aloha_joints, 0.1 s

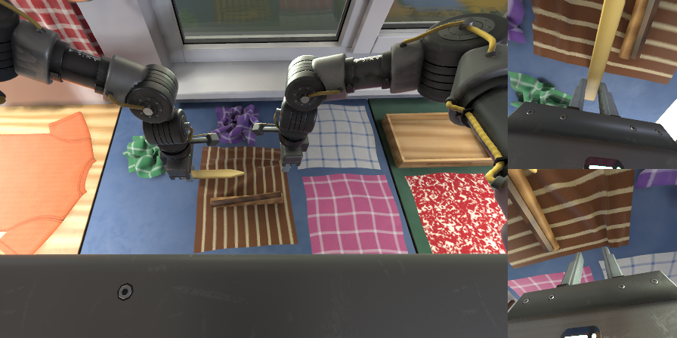R joints 82 12 -110 94 -67 -10 79, 476 -91 843, 1 2 -100, 100 4 1, 35. L joints 90 22 -124 112 -58 -12 89, 431 177 858, 0 0 -100, -100 -2 0, 23. Torso joints 799. Base. Head 0 62. Camera 115 0 1476, 47 0 -88, 0 -100 0
[1.577, 0.376, -2.166, 1.958, -1.009, -0.210, 1.545, 0.21, 1.423, 0.211, -1.929, 1.644, -1.167, -0.175, 1.387, 0.32, 0.799, 0.000, 0.000, 0.000, -0.001, 1.081]

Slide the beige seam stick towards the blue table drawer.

[1.583, 0.406, -2.170, 1.994, -1.012, -0.222, 1.544, 0.16, 1.437, 0.223, -1.906, 1.722, -1.185, -0.185, 1.438, 0.37, 0.799, 0.000, 0.000, 0.000, -0.004, 1.082]
